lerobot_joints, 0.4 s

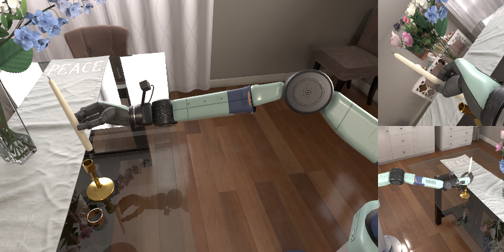R joints -1 68 32 46 101 29 -47, 838 348 267, 13 99 2, 99 -13 4, 14, tips 16 33 124, 21 62 126, 4 62 125, -12 64 122, -27 75 109. Camera 318 535 667, 45 -59 -67, -80 -60 -2
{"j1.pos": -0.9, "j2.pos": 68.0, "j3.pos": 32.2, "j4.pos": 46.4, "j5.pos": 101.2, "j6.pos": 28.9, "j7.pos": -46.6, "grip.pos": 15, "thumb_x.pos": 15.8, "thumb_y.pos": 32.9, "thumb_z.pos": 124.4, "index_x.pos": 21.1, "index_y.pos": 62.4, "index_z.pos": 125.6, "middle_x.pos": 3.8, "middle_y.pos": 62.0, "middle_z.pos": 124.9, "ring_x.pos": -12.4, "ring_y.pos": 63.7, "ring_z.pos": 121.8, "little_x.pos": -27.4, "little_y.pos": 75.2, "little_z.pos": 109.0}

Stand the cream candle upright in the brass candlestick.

{"j1.pos": -0.5, "j2.pos": 69.5, "j3.pos": 36.1, "j4.pos": 49.9, "j5.pos": 110.1, "j6.pos": 30.5, "j7.pos": -59.1, "grip.pos": 0, "thumb_x.pos": 15.9, "thumb_y.pos": 39.5, "thumb_z.pos": 122.7, "index_x.pos": 21.0, "index_y.pos": 59.0, "index_z.pos": 124.7, "middle_x.pos": 4.0, "middle_y.pos": 58.6, "middle_z.pos": 123.5, "ring_x.pos": -12.4, "ring_y.pos": 63.6, "ring_z.pos": 121.9, "little_x.pos": -27.3, "little_y.pos": 75.3, "little_z.pos": 108.9}
